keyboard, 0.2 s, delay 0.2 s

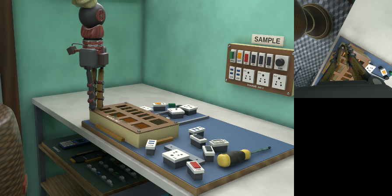R -166 293 1071, 0 100 1, 36 -1 93, 15. Camera 380, 1 25 97, 100 -2 0

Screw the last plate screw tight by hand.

> a1 w3 q25
